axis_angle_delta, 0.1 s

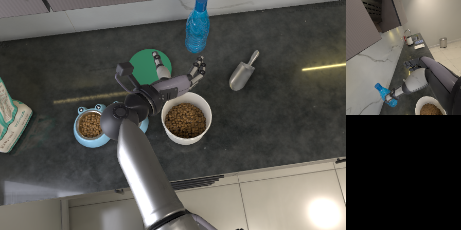R 444 -403 1327, 51 -78 -36, -85 -52 -7, 81, tips 13 -10 103, 18 89 104, 3 90 105, -11 90 102. Camera 267 -147 1936, 17 -23 -96, -80 -60 0

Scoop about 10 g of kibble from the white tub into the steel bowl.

position: -0.4 -1.0 -1.3; rotation: -0.20 0.67 0.72 8.4
